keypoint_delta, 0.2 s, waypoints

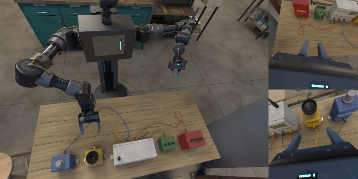R -164 845 205, 11 75 -65, -98 0 -17, 88. L 392 749 579, 0 71 -71, -100 0 1, 31. Camera 1020, 10 85 52, 99 -12 0

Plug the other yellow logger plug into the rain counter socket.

done
